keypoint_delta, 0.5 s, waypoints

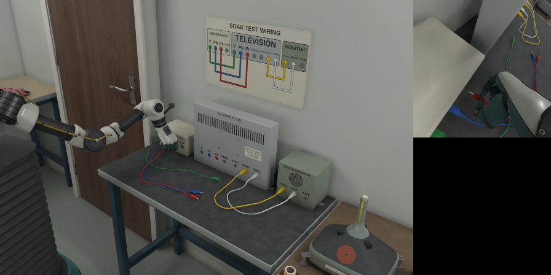R -182 883 1653, -19 93 30, 75 34 -56, 1, tips 21 34 107, 20 55 108, 7 45 62, -10 43 56, -22 42 51. Base. Camera 1703, 0 44 90, 100 0 0

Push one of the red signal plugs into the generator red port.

R512501514503501498496498503t500512493i501489493m500500499r500501499l500500500 B500500500
